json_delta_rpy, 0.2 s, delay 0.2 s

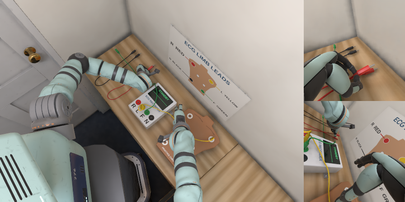R 451 195 153, 6 17 -98, 32 93 18, 81, tips 13 -10 103, 18 89 104, 3 90 105. L 385 519 38, 48 23 -85, 47 -88 3, 0, tips 15 -30 91, 16 -45 92, 6 -37 56. Base. Camera 317 -25 1056, 5 34 -94, 97 -23 -3

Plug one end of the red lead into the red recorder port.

{"left": {"position": {"x": -8.4, "y": -7.5, "z": 32.3}, "rotation": {"roll": -9.7, "pitch": 0.2, "yaw": 9.2}, "grip": 0.01, "thumb": {"thumb_x": 0.1, "thumb_y": -2.2, "thumb_z": -1.1}, "index": {"index_x": 0.0, "index_y": 1.1, "index_z": -1.1}, "middle": {"middle_x": 0.0, "middle_y": -1.0, "middle_z": -1.0}}}
